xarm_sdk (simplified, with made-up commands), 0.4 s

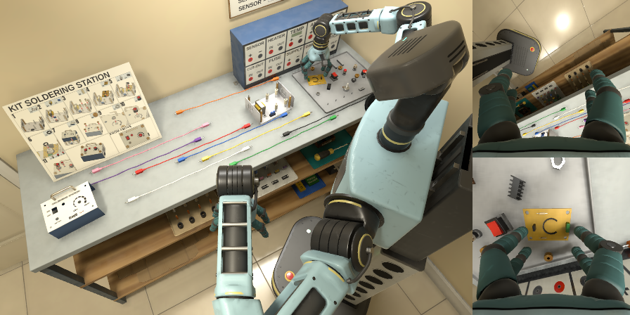R 367 -560 33, 0 0 -100, 81 58 0, 67, tips 19 -42 132, 19 41 131, -19 42 131, -19 -42 131. L 298 243 216, 0 0 -100, 94 35 1, 112, tips 19 66 131, 19 -66 131, -19 -66 131, -19 66 131. Base. Camera 137 479 963, 29 -46 -84, -88 -47 -5
right.set_servo_cartesian([367.0, -560.5, 33.2, 179.9, -0.1, 125.5])
right.set_gripper_position(511)
right.move_thumb(18.6, -42.1, 131.5)
right.move_index(18.6, 41.3, 131.4)
right.move_middle(-18.6, 42.1, 131.2)
right.move_ring(-18.6, -41.8, 131.2)
left.set_servo_cartesian([297.9, 243.4, 216.5, 179.7, -0.2, 110.3])
left.set_gripper_position(850)
left.move_thumb(18.6, 66.1, 131.1)
left.move_index(18.6, -66.1, 131.0)
left.move_middle(-18.6, -66.1, 131.0)
left.move_ring(-18.6, 66.1, 131.0)
base.move(0.0, 0.0, 0.0)

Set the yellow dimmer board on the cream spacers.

right.set_servo_cartesian([367.7, -560.6, 20.2, 180.0, 0.4, 125.2])
right.set_gripper_position(513)
right.move_thumb(18.6, -42.3, 131.5)
right.move_index(18.6, 41.1, 131.3)
right.move_middle(-18.6, 42.5, 131.2)
right.move_ring(-18.6, -42.2, 131.2)
